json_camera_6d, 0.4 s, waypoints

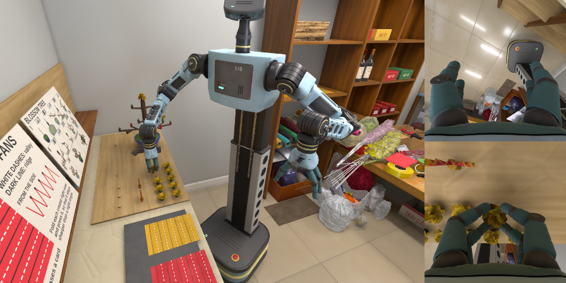R -321 145 1180, -2 88 47, -39 -44 81, 15, tips 19 -15 130, 19 16 130, -19 14 130, -19 -16 130. L 287 142 738, -2 88 47, -76 -32 57, 112, tips 19 66 131, 19 -66 131, -19 -66 131, -19 66 131. Base. Camera 751, 2 -88 -47
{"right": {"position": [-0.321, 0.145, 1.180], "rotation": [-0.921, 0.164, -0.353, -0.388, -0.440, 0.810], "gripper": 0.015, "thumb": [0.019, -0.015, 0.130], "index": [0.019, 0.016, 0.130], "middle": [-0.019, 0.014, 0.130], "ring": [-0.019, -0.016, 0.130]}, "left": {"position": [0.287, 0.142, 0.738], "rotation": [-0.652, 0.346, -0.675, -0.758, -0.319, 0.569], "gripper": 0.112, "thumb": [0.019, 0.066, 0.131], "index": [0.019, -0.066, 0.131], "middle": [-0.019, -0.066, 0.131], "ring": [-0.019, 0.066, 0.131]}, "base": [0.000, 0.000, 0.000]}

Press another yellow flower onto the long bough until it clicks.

{"right": {"position": [-0.408, 0.080, 1.187], "rotation": [-0.817, 0.257, -0.515, -0.576, -0.393, 0.717], "gripper": 0.000, "thumb": [0.019, -0.007, 0.126], "index": [0.019, 0.001, 0.124], "middle": [-0.019, 0.000, 0.124], "ring": [-0.019, -0.001, 0.124]}, "left": {"position": [0.286, 0.141, 0.738], "rotation": [-0.652, 0.346, -0.674, -0.758, -0.319, 0.569], "gripper": 0.112, "thumb": [0.019, 0.066, 0.131], "index": [0.019, -0.066, 0.131], "middle": [-0.019, -0.066, 0.131], "ring": [-0.019, 0.066, 0.131]}, "base": [0.000, 0.000, 0.000]}
